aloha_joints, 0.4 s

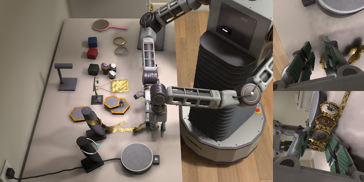R joints 45 39 -64 95 -131 13 -83, 693 -12 40, 65 71 -28, -19 -20 -96, 47. L joints 68 8 -60 60 -134 99 87, 715 56 45, 13 14 -98, 72 -69 0, 32. Torso joints 248. Camera 1389 686 1432, -42 -49 -76, -73 68 -2
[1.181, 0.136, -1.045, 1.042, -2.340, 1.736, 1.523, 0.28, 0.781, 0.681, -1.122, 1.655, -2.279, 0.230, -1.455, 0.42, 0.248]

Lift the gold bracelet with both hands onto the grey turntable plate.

[1.181, 0.135, -1.045, 1.042, -2.340, 1.735, 1.524, 0.16, 0.781, 0.681, -1.122, 1.655, -2.279, 0.231, -1.454, 0.34, 0.248]
